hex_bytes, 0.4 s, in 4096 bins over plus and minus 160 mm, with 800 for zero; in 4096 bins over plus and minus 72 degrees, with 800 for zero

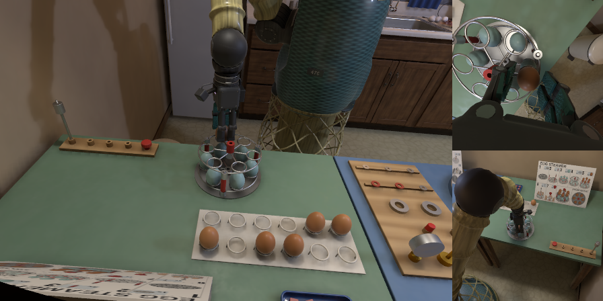R 18 422 628, 0 100 0, -23 0 97, 53. Base. Camera 541, 4 62 78, 100 -6 0

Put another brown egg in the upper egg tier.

75A76F5BF80080080086E800800800
